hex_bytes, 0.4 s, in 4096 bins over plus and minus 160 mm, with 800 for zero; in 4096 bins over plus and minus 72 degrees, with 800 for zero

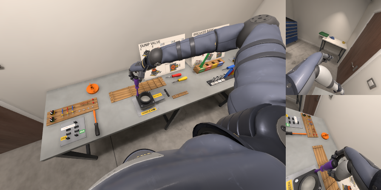R -38 496 430, 0 100 2, -87 -1 50, 20, tips 15 26 125, 25 64 125, 6 59 124, -10 43 56, -22 42 51. L -506 151 99, -65 54 53, 63 0 78, 96, tips 15 12 123, 21 -106 124, 4 -106 125, -13 -107 122, -28 -104 102. Base. Head -22 57. Camera 1614, 0 84 54, 100 0 0

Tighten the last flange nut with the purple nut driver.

8028148007FF80A5BDF27800800800800800800800800800800800800800800800800800800800800800000800800800800800800800800800800800800800800800800800800800800
